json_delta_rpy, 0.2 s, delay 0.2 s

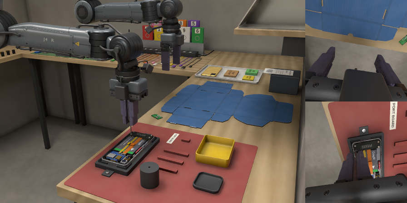R 364 -116 71, 0 0 -100, 100 0 0, 12. L 330 260 140, 0 0 -100, 0 -100 0, 94. Base. Camera 765 -754 426, -42 83 -37, 89 45 -2

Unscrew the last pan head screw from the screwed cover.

{"right": {"position": {"x": 0.6, "y": 0.1, "z": 0.0}, "rotation": {"roll": 0.0, "pitch": 0.2, "yaw": 25.1}, "grip": 0.00}}
